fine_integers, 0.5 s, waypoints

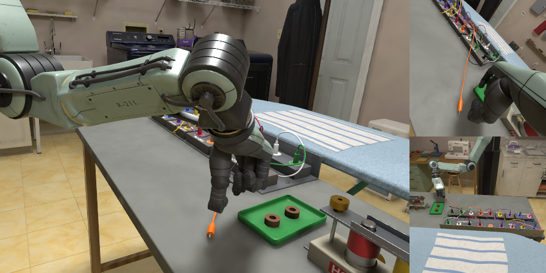R 477 -392 56, -1 -1 -100, 88 47 -1, 21, tips 22 28 128, 23 85 130, 8 52 88, -13 48 79. Base. Camera 183 -773 329, 50 81 -31, 86 -50 6
47727,-39175,5619,-16117,-26870,175,2079,2212,2845,12807,2253,8459,12981,769,5209,8843,-1330,4848,7878,0,0,0

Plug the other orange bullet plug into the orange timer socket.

46789,-38445,6249,-24666,-18273,-984,2567,2184,2501,12904,2184,8798,13000,751,5218,9004,-1334,4809,8011,-1,0,-1
